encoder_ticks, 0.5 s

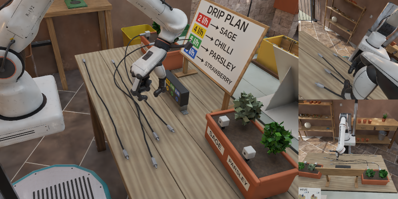R joints 2 34 95 -44 104 148, 513 -92 111, 4 -16 -99, -99 -10 -2, 12, tips 24 42 155, 25 91 156, 9 62 105, -14 57 94, -30 55 85. Torso joints 518. Base. Camera 211 -817 683, 31 75 -59, 92 -38 0
2069,2438,3130,1544,3227,3727,12,24,42,155,25,91,156,9,62,105,-14,57,94,-30,55,85,518,0,0,2048

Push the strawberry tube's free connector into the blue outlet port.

2142,2518,3143,1575,3117,3787,12,25,42,155,25,90,156,9,62,106,-14,57,93,-30,55,85,518,0,0,2048
